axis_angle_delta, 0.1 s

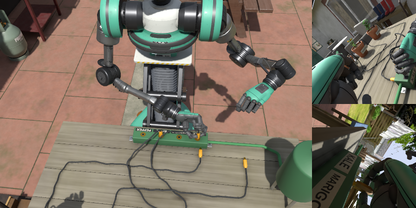R 466 194 76, 87 43 -23, -44 90 -1, 1, tips 18 36 105, 19 59 107, 6 45 63, -10 43 56, -22 42 51. L 401 347 196, 28 -30 -91, -61 68 -41, 18, tips 17 -24 106, 17 -70 108, 6 -43 74, -10 -40 66, -21 -39 60. Base. Camera 1066 112 1035, -62 -10 -78, -11 99 -4

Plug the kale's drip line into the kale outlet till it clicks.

right position: -0.2 0.1 -0.2; rotation: -0.05 0.38 0.93 0.4; gripper: 0.0; thumb: 0.2 1.4 -0.6; index: 0.2 -1.5 -0.9; middle: 0.0 0.0 0.0; ring: 0.0 0.0 0.0; little: 0.1 -0.1 0.1
left position: 0.0 0.0 0.0; rotation: -0.14 -0.41 0.90 0.1; gripper: 1.8; thumb: 0.0 0.0 0.0; index: 0.0 0.0 0.0; middle: 0.0 -0.1 -0.1; ring: 0.0 -0.1 0.0; little: 0.0 0.0 -0.1
base: 0.0 0.0 0.0
